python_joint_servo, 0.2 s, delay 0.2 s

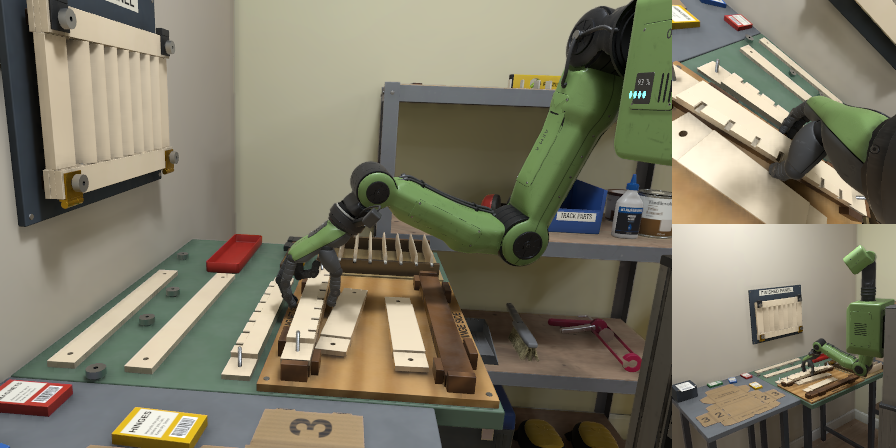R joints 11 9 103 -81 14, 529 -228 33, -5 0 -100, 97 -24 -5, 51, tips 15 14 124, 24 79 125, 6 79 125, -10 41 64. Torso joints 757. Base. Camera 654 589 364, -19 -95 -23, -98 19 4
arm.servo_j([0.193, 0.158, 1.802, -1.418, 0.251])
arm.gripper.move(0.051)
arm.move_thumb(0.015, 0.014, 0.124)
arm.move_index(0.024, 0.079, 0.125)
arm.move_middle(0.006, 0.079, 0.125)
arm.move_ring(-0.010, 0.041, 0.064)
torso.move(0.757)
base.move(0.000, 0.000, 0.000)

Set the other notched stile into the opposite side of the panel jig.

arm.servo_j([0.203, 0.160, 1.827, -1.453, 0.251])
arm.gripper.move(0.050)
arm.move_thumb(0.015, 0.015, 0.124)
arm.move_ring(-0.010, 0.040, 0.066)
